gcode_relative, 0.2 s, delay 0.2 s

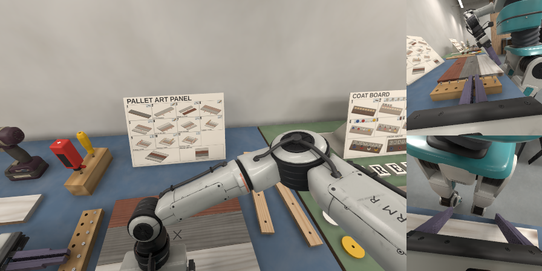R 178 93 19, -45 -6 -89, -12 99 0, 128. L 279 376 49, 14 -98 -14, -99 -14 0, 6. Base. Head 0 40. Camera 155 0 575, 77 0 -64, 0 -100 0

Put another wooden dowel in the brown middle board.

T2 G91 G1 X21.4 Y-19.6 Z13.5 A0.8 B4.4 C0.8 S0.0
